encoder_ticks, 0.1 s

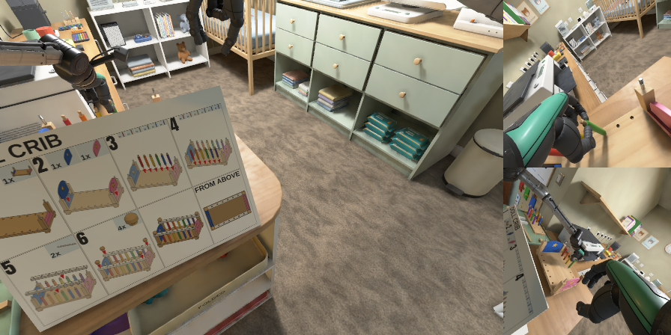R joints 114 -1 -81 45 122 -59 -35, 603 179 324, 5 28 -96, 20 94 29, 34, tips 15 22 124, 24 71 125, 6 71 125, -10 40 66, -21 39 60. L joints -51 134 28 57 99 -38 52, 675 544 113, 6 2 -100, -77 -63 -6, 3, tips 17 -33 106, 18 -57 109, 7 -45 62, -10 -43 56, -22 -42 51. Torso joints 190. Base. Head 11 34. Camera 170 18 458, 69 16 -71, 19 -98 -4
3346,2040,1124,2558,3440,1375,1650,34,15,22,124,24,71,125,6,71,125,-10,40,66,-21,39,60,1464,3572,2363,2694,3173,1619,2643,3,17,-33,106,18,-57,109,7,-45,62,-10,-43,56,-22,-42,51,190,0,0,2048,2178,2439

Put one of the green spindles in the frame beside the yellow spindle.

3346,2040,1124,2558,3440,1375,1650,34,15,22,124,24,71,125,6,71,125,-10,40,66,-21,39,60,1453,3574,2363,2690,3173,1626,2647,0,17,-36,105,19,-49,104,7,-45,62,-10,-43,56,-22,-42,51,190,0,0,2048,2177,2439
